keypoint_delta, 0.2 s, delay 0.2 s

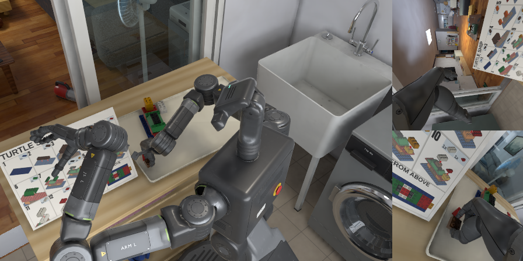R -144 1156 952, 0 100 1, -53 0 85, 15, tips 15 25 124, 15 66 125, 6 43 68, -10 40 60, -21 39 55. L -373 789 656, -71 63 -33, 52 15 -84, 96, tips 15 12 123, 21 -106 124, 4 -106 125, -13 -107 122, -28 -104 102. Base. Camera 1201, 3 72 70, 100 -4 0

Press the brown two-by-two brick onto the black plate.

R504447563492500510509500487t501517495i502484495m500500496r499501497l500501497 L500500500500500500500500500 B500500500
